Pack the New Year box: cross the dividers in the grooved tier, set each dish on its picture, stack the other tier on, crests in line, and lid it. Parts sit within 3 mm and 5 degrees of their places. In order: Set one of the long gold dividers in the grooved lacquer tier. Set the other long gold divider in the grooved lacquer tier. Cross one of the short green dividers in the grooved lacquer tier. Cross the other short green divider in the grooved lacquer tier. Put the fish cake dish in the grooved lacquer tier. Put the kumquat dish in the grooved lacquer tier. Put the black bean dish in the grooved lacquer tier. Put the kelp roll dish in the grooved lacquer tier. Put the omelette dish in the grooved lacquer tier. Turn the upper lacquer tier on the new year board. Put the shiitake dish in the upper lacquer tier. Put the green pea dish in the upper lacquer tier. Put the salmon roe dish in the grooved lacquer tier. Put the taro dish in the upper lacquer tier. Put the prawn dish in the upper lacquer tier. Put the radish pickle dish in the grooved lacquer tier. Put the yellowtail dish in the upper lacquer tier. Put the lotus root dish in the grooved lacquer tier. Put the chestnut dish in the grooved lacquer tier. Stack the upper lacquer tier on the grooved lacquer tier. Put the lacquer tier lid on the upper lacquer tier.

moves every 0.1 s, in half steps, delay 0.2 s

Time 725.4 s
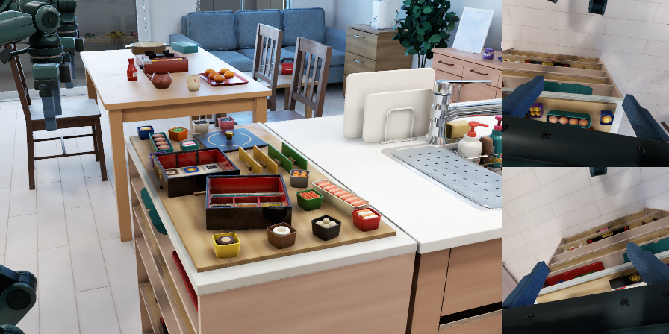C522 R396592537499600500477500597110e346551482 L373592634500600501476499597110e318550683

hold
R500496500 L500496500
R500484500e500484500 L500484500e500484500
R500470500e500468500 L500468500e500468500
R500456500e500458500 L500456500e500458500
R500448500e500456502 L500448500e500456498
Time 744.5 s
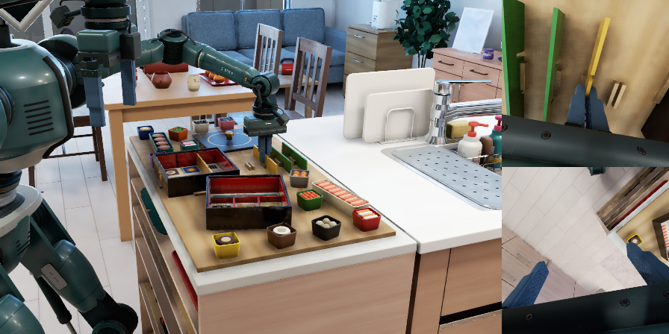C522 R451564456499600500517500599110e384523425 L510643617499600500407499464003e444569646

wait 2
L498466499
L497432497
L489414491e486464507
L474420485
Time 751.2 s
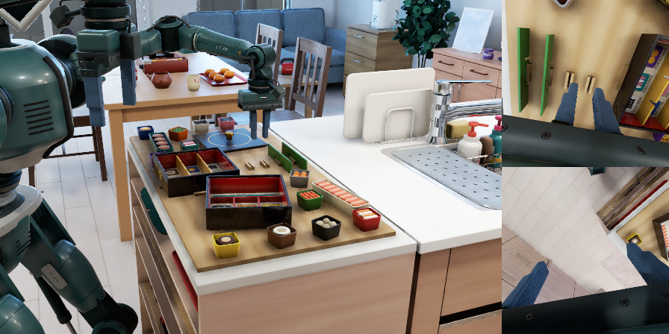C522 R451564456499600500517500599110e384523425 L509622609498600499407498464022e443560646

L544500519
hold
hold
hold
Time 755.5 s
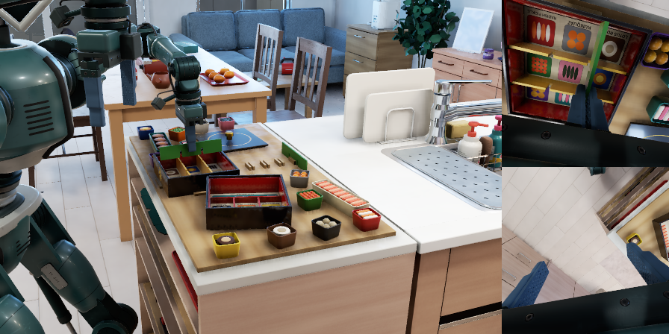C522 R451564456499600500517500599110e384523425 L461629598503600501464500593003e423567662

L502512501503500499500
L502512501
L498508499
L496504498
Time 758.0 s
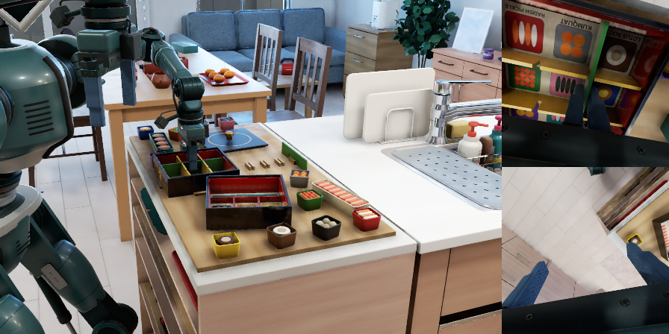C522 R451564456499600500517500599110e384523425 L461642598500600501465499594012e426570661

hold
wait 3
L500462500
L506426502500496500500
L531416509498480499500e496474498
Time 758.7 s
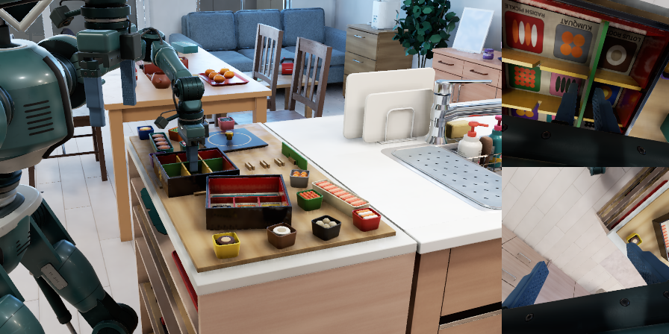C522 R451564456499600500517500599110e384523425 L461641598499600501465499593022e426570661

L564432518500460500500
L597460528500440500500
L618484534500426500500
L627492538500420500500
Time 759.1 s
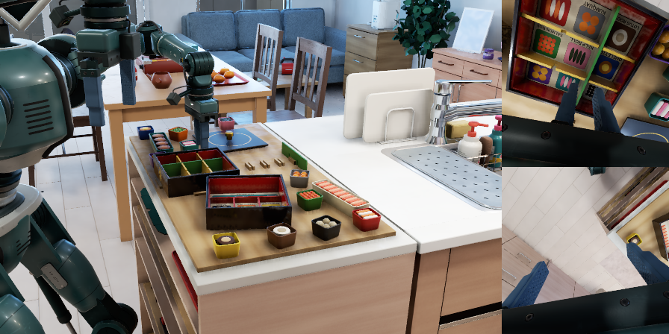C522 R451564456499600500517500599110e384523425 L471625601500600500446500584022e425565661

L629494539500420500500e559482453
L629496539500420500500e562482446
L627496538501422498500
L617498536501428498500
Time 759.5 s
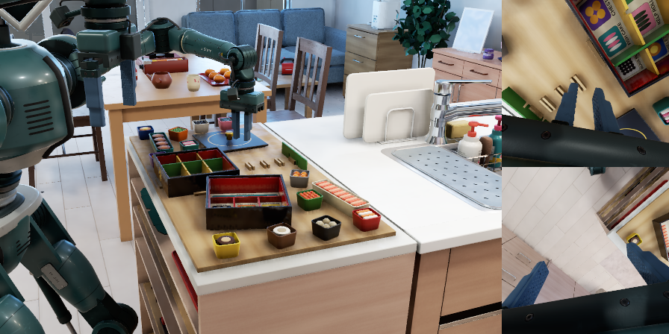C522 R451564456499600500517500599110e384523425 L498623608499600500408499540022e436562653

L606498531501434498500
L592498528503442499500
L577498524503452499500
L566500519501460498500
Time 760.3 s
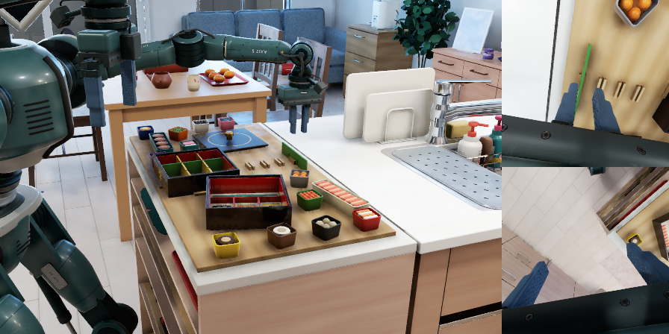C522 R451564455499600500517500599110e384523425 L534621618499600499407499464022e459566623

L500502500
L495518511
L489542526
L487562531
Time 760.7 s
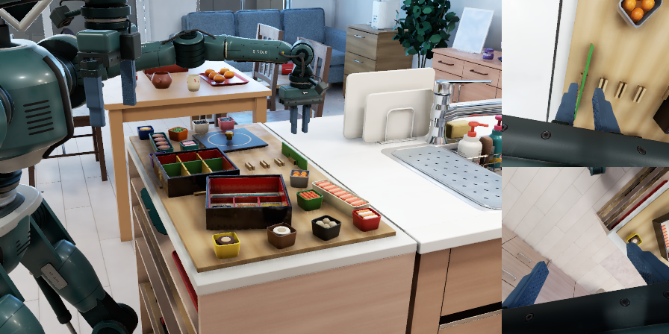C522 R451564455499600500517500599110e384523425 L534622618499600500407499464022e459566621

L488568530
L490568520
L494562508
L499542502
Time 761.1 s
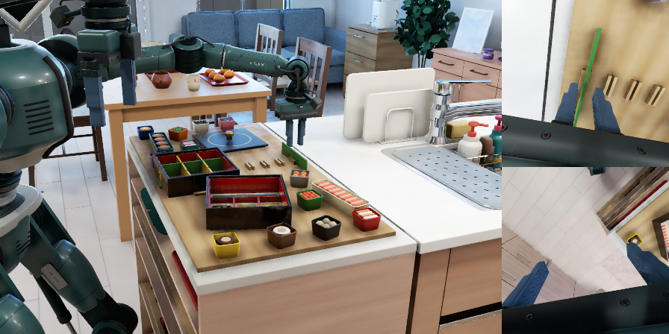C522 R451564456499600500517500599110e384523425 L531635624499600500407499464022e457571627

L501520498
L500506500
hold
L500500500500500500478
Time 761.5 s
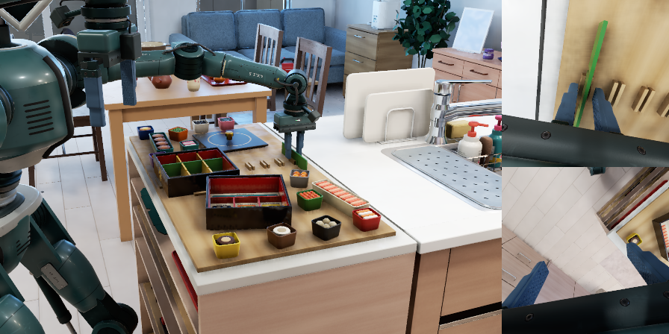C522 R451564455499600500517500599110e384523425 L531642625499600500407499464022e457575627

hold
hold
hold
hold
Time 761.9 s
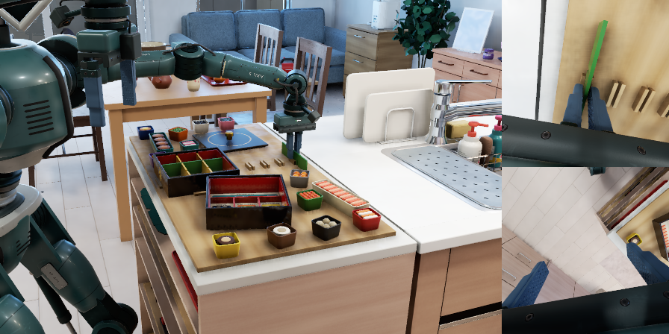C522 R451564455499600500517500599110e384523425 L531643625499600500407499464005e457575627

hold
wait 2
L498466499
L497430497500498500500
L485412489500490500500
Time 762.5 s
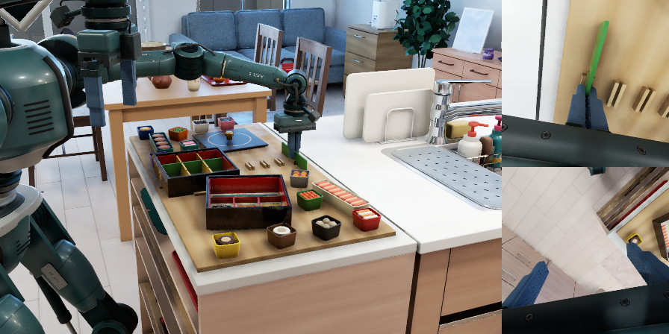C522 R451564456499600500517500599110e384523425 L531643625500600500407500464003e457575627

L469422481499478502500e475444533
L447452467499460502500
L425482451499446502500
L410498441499438502500
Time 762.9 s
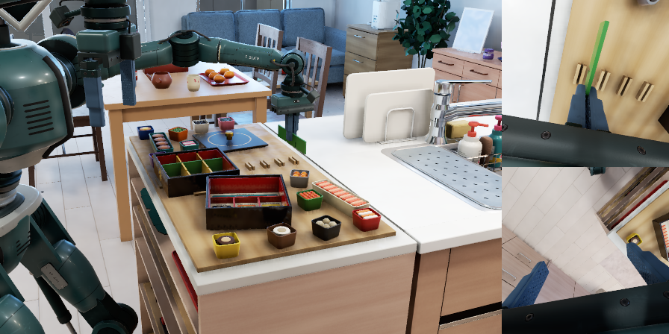C522 R451564455499600500517500599110e384523425 L528627623499600500410499457003e454566632

L403500437499432502500
L398500433499428502500
L396502433500428504500
L396502433500428504500
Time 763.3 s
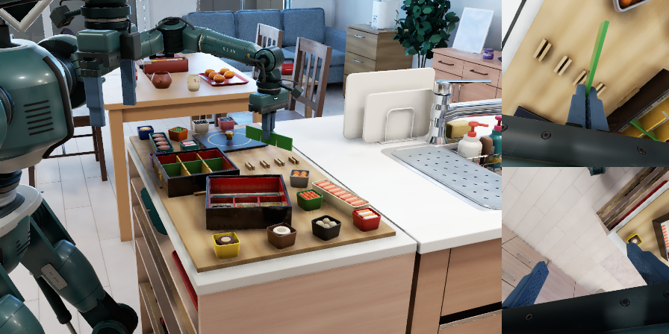C522 R451564456499600500517500599110e384523425 L510625612499600500437500422003e444560645

L397500431498426504500e479488515
L397500431498426504500e483486510
L397502431500426504500e491490505
L412510441501438503500e497490501
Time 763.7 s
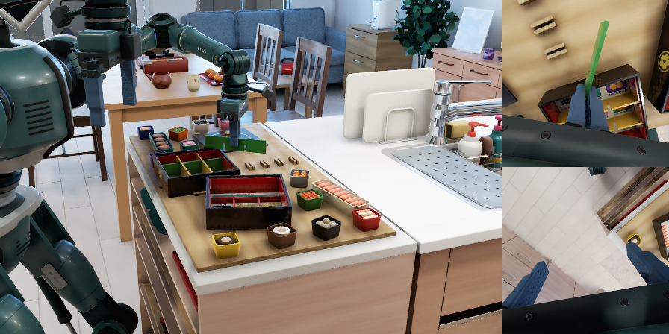C522 R451564456499600500517500599110e384523425 L487625598498600500486500401003e437558651

L433520457499454502500
L460520472499472502500
L483510489499488502500
hold
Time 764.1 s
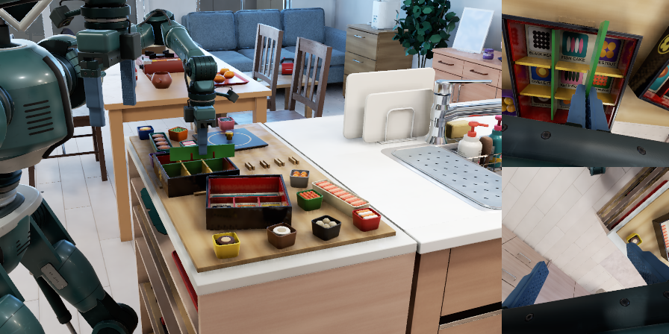C522 R451564455499600500517500599110e384523425 L468627586497600500531500405003e436556651

hold
hold
L503504499
L503508499
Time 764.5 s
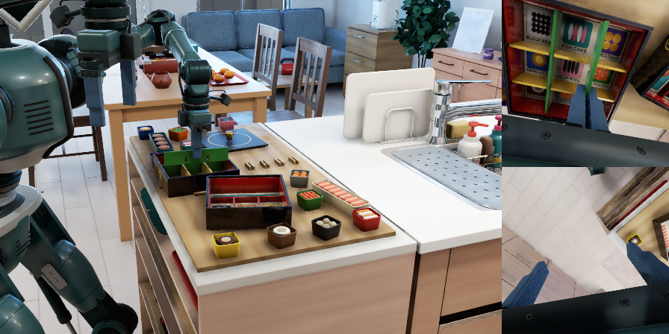C522 R451564456499600500517500599110e384523425 L466628584497600499536500407003e436556651

L502510501
L500512500
L500510500
L502506501
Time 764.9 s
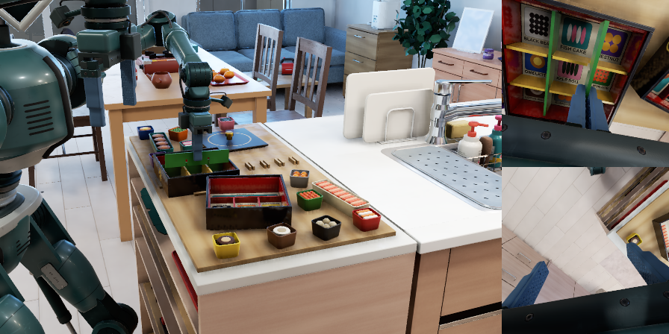C522 R451564455499600500517500599110e384523425 L466630584497600499536500407003e437557651

L504504502
L502504501502500496500
L500506500502500494500
L500508500
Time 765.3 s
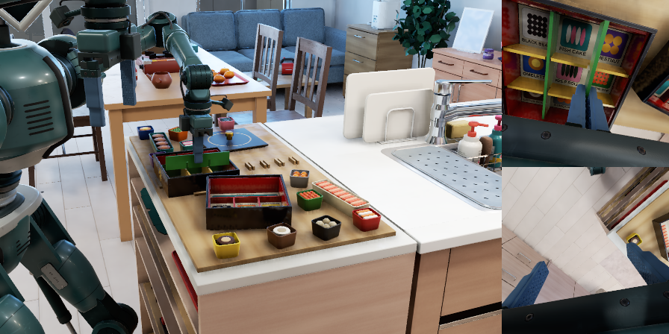C522 R451564455499600500517500599110e384523425 L467632585497600499536500407003e437557650

L500510500
hold
L500502500
hold
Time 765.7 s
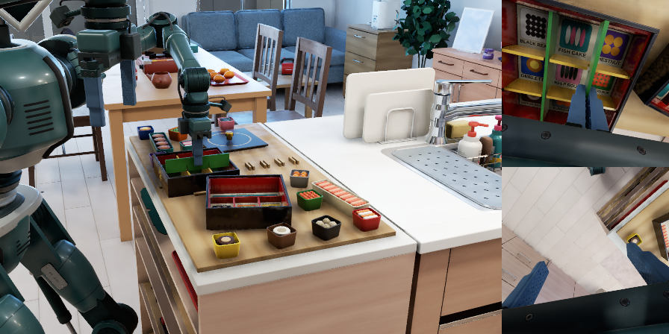C522 R451564456499600500517500599110e384523425 L467633585499600500536501407003e438557650

hold
L500514500
L498530499
L498536499e508528501
L500532500501498498500
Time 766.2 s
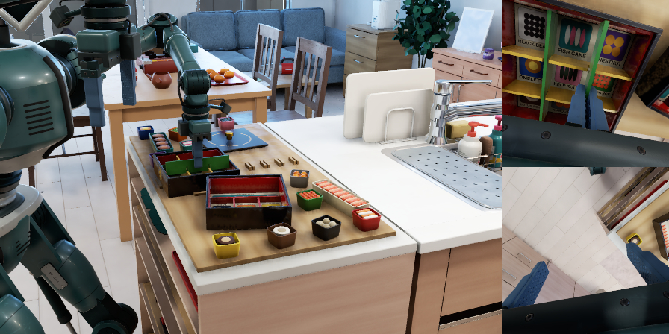C522 R451564455499600500517500599110e384523425 L467635584499600500536500407003e438558650

L499522502
L500512500
hold
hold
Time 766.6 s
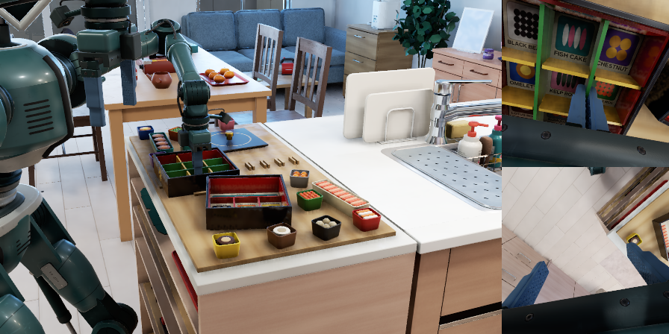C522 R451564456499600500517500599110e384523425 L466641585500600500537501407003e440562650

hold
L500500500500500500519
hold
hold
hold
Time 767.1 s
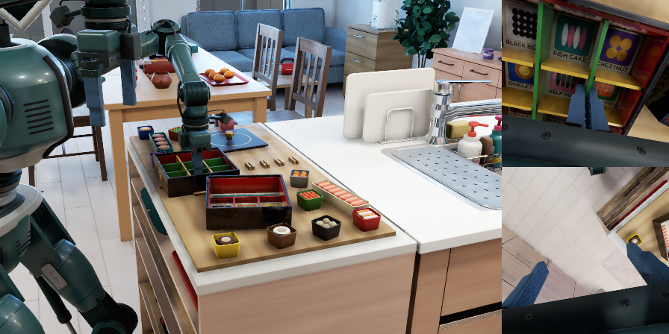C522 R451564456499600500517500599110e384523425 L466642584500600500537500407008e440562650

hold
hold
L500464500
L500428504
L494422530
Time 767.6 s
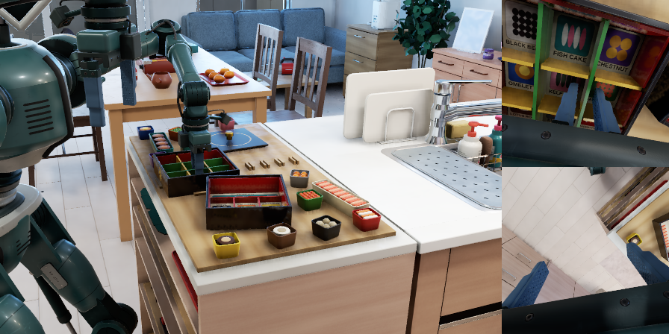C522 R451564456499600500517500599110e384523425 L466642584500600500537501407022e440562650

L486438559500500500538
L478466593500498500500
L473492617502496501500
L471508627501496503500
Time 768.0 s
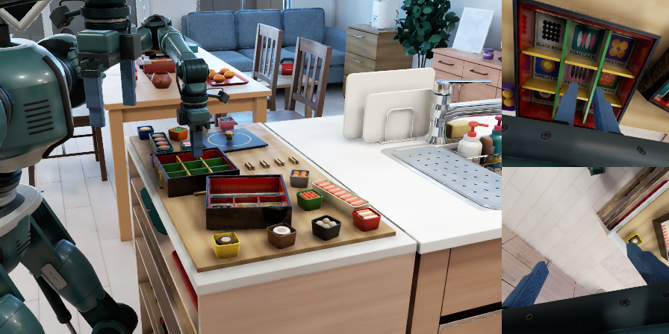C522 R451564455499600500517500599110e384523425 L465627591500600500537500407025e431561657

L471510627502496501500
L470510628502496501500e383574527
L469508626502496501500e396576511
L473508610502496501500e417558502
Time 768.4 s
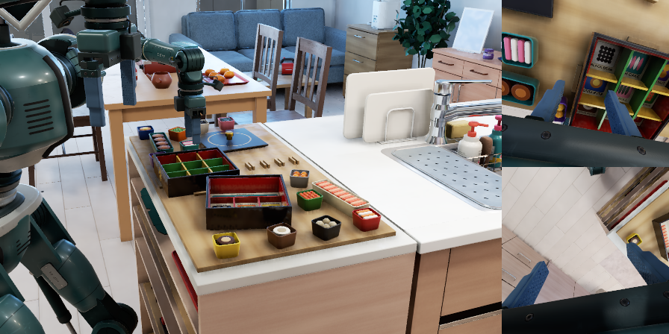C522 R451564456499600500517500599110e384523425 L460627616500600500539500408060e406574669

L480506585502496501500e442536498
L488504549e471522497
L497502518e490510498
Le500498500
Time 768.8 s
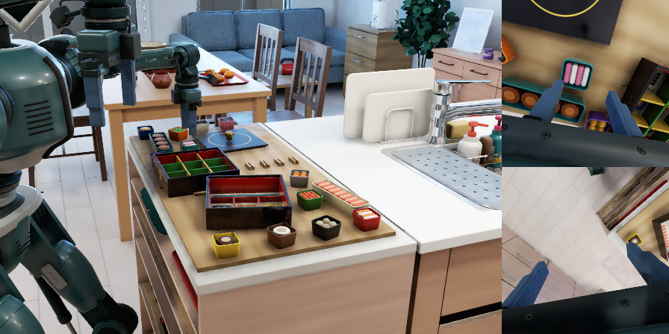C522 R451564456499600500517500599110e384523425 L454628639499600499542499409060e388587671

hold
hold
L501524498
L501548498500502500500
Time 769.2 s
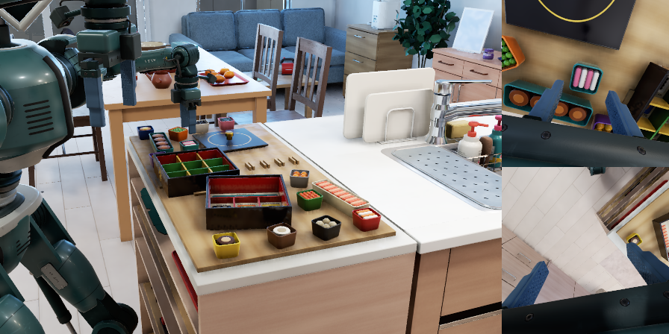C522 R451564455499600500517500599110e384523425 L454628641499600500542500409060e386587670

L501556498
L500548500
L500530500
hold
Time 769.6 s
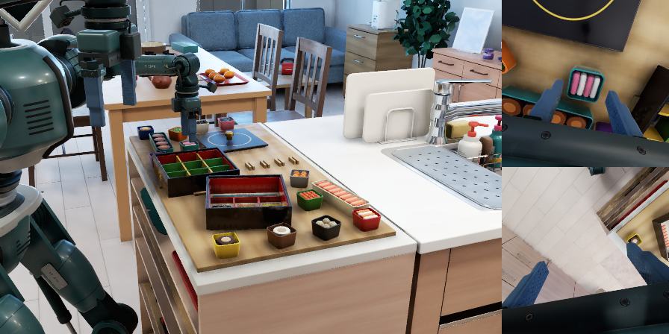C522 R451564456499600500517500599110e384523425 L454636641499600500541500409060e386587670

L500502500
L500500500500500500474
hold
hold
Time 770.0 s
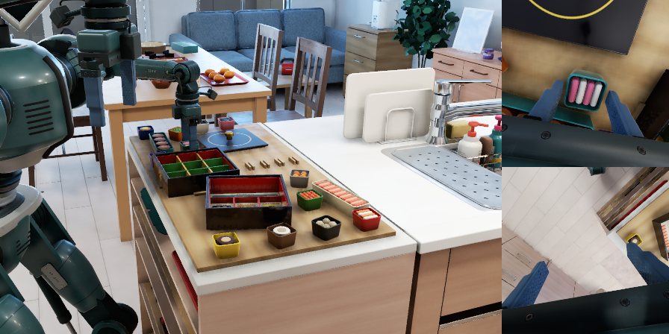C522 R451564456499600500517500599110e384523425 L454640641499600500541500409060e385587671

hold
hold
hold
L500464500
L502430496
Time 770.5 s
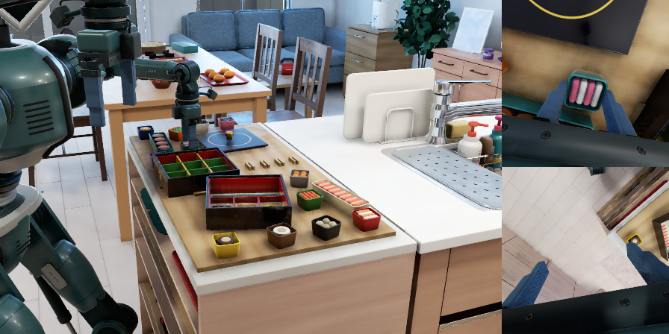C522 R451564456499600500517500599110e384523425 L454640641499600500541500409048e386587671

L509414484
L518418467500502500500
L536446435500504500500
L550480406500504500500
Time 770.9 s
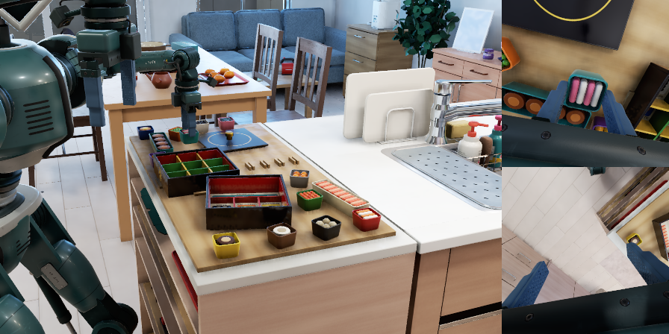C522 R451564456499600500517500599110e384523425 L455628639500600500541500409048e388585671

L558500392500504500500
L560502388500504500500
L560504388498504499500
L557506394498504499500e605444446
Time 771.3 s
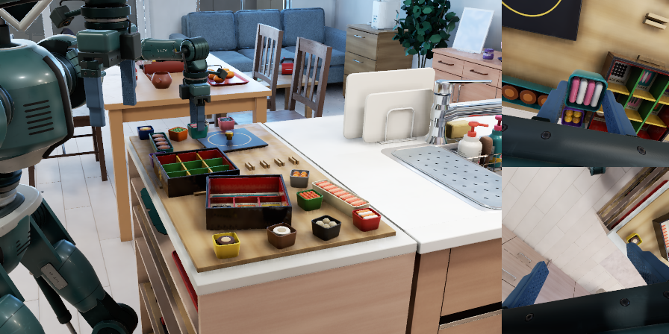C522 R451564456499600500517500599110e384523425 L464621622500600501539501408048e407574669

L546518415
L534526440499502497500
L517520470
L506508492
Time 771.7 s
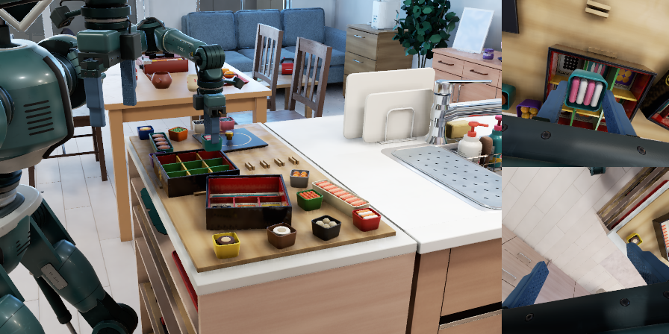C522 R451564455499600500517500599110e384523425 L475623600499600501536502407048e429562658

hold
L500500500
L500502500
L500520500
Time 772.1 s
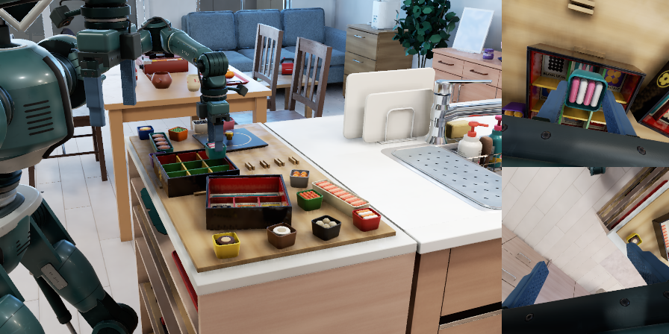C522 R451564456499600500517500599110e384523425 L477626596500600501536500407048e433562655

L500538500
L500546500
L500542500
L500526500
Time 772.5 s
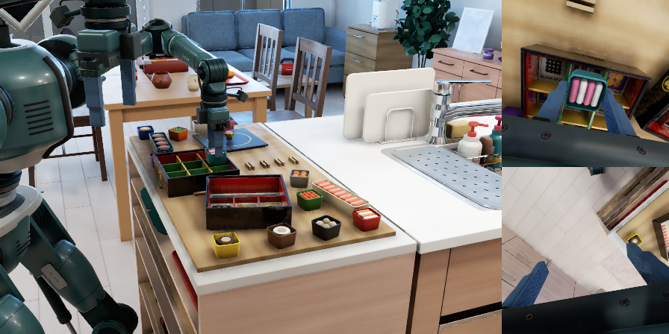C522 R451564456499600500517500599110e384523425 L477631596500600501536501407048e433563655

L500510500500500500510
hold
hold
hold
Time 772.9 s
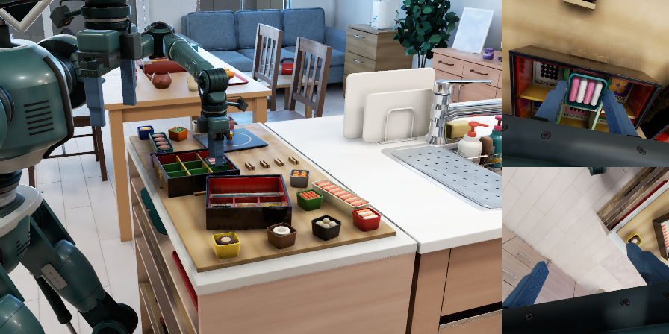C522 R451564456499600500517500599110e384523425 L477636596500600501536501407055e434565655

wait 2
L504468500500502500500
L514440497500504500500
L548448490500512500500e523472477
L584474481500522500500
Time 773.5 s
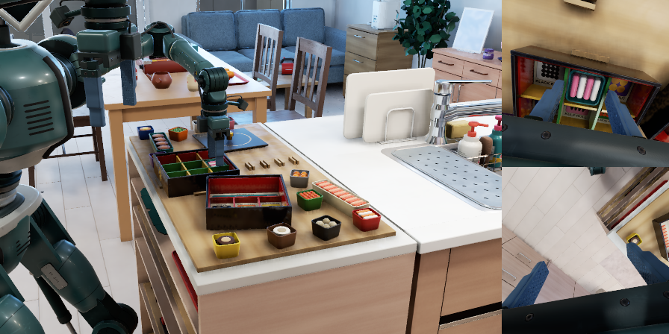C522 R451564456499600500517500599110e384523425 L478633596500600501535501406058e434564655

L605492477500528500500
L610504477500530500500
L612508476500532500500
L612508475500532500500
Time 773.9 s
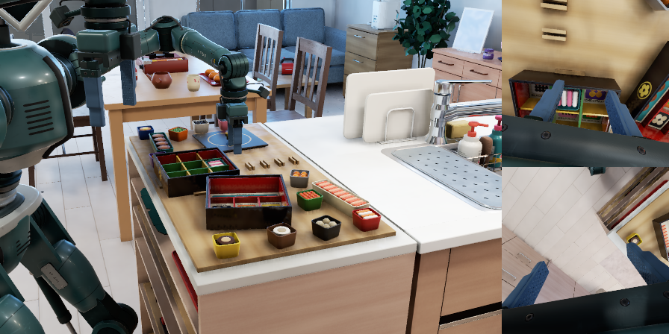C522 R451564455499600500517500599110e384523425 L493626593500600500522500402058e442560647

L610508477500530500500
L607508478501528498500
L592508482501524498500
L573508485501520498500
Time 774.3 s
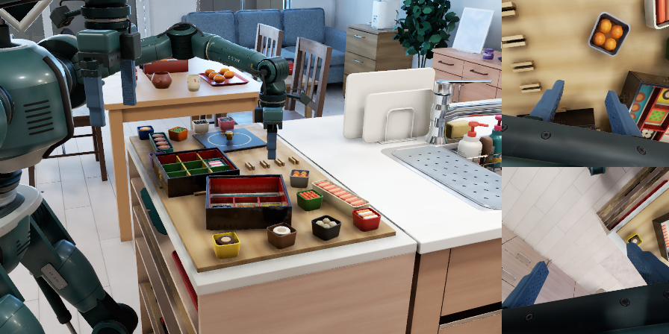C522 R451564455499600500517500599110e384523425 L517627587499600500499500400058e456563628

L542506492501512498500
L516502498
hold
hold
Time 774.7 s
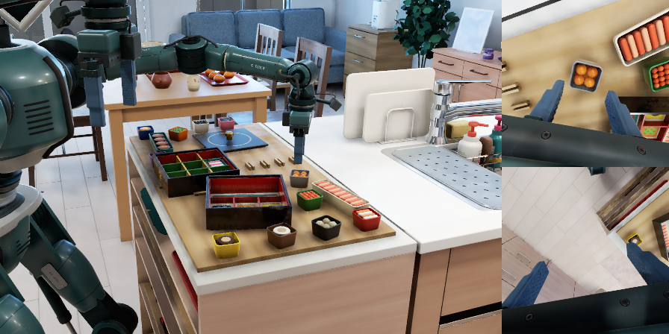C522 R451564455499600500517500599110e384523425 L532628583499600500485500401058e463568610

L500526500500502500500
L499550497
L499558497
L500546500
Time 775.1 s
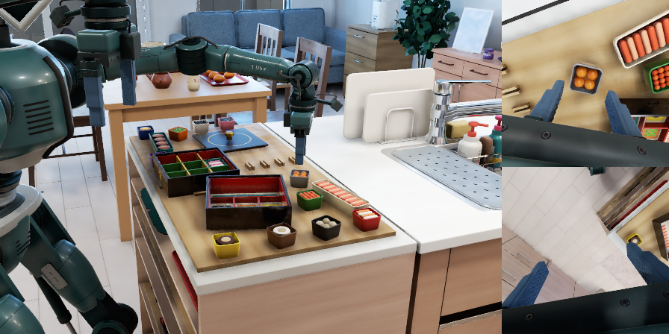C522 R451564455499600500517500599110e384523425 L533630583499600500484500401058e463569610

L500528500
L500512500
hold
hold
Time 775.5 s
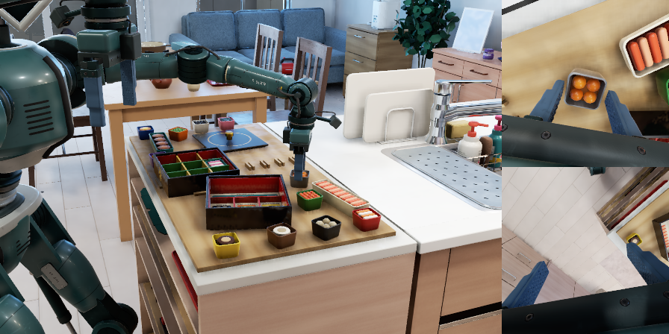C522 R451564456499600500517500599110e384523425 L533639583499600500484500401058e464574609

L500500500500500500476
hold
hold
hold
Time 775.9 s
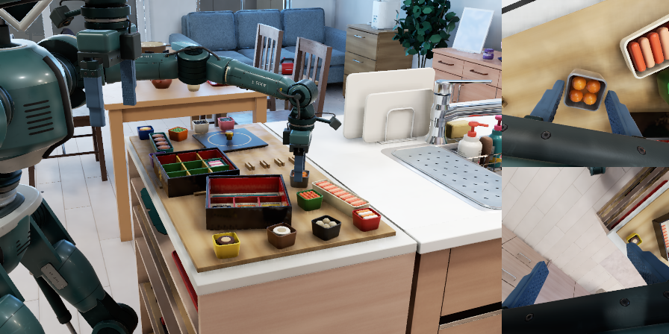C522 R451564456499600500517500599110e384523425 L533640583499600500484500401053e464574609

hold
hold
L500464500
L497426501
L478410501498496499500e487440536
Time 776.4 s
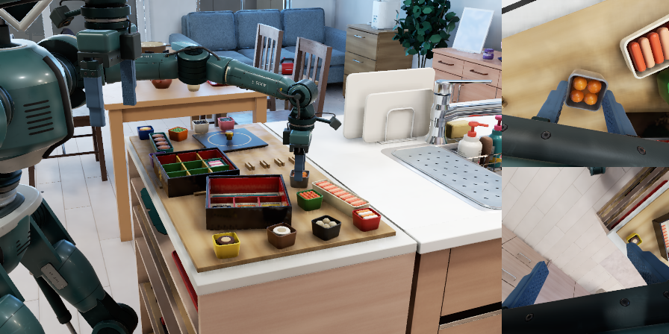C522 R451564456499600500517500599110e384523425 L533640583499600500484500401048e464574609

L452418500500490500500e473436560
L424450501500486500500
L402482500500482500500
L386498502499478502500
